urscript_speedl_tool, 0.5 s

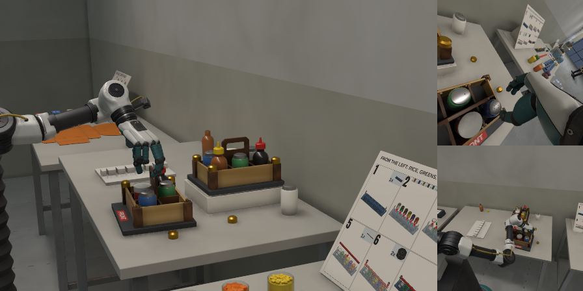R -200 419 1537, 0 100 -5, 78 -3 -63, 46, tips 15 16 125, 24 77 125, 6 77 125, -9 40 66, -21 39 59. Base. Camera 1431, -1 23 97, 100 2 0

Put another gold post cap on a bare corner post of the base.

speedl(in_tool([-0.031, 0.170, 0.128, 0.02, 0.09, -0.94]), a=5)
rq_move(134)
set_thumb([0.000, 0.000, 0.000])
set_index([0.000, 0.000, 0.000])
set_middle([0.000, 0.000, 0.000])
set_ring([0.000, 0.000, 0.000])
set_little([0.000, 0.000, 0.000])
set_base([0.000, 0.000, 0.000])
